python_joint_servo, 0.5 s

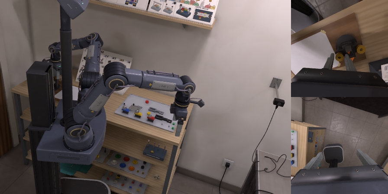R joints -16 31 -7 71 -16 82 13, 528 -188 360, 0 0 -100, 0 -100 0, 110. L joints 96 48 -61 81 63 69 57, -251 584 125, 0 -1 -100, -69 73 0, 33. Torso joints 584. Base. Camera 272 -1218 1136, 7 85 -52, 99 -1 13
right.servo_j([-0.281, 0.533, -0.126, 1.242, -0.284, 1.437, 0.220])
right.gripper.move(0.110)
left.servo_j([1.682, 0.845, -1.070, 1.420, 1.092, 1.213, 0.996])
left.gripper.move(0.033)
torso.move(0.584)
base.move(0.000, 0.000, 0.000)

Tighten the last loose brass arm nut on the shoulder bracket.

right.servo_j([-0.281, 0.533, -0.126, 1.243, -0.284, 1.436, 0.220])
left.servo_j([1.637, 0.920, -1.200, 1.425, 1.207, 1.289, 1.992])
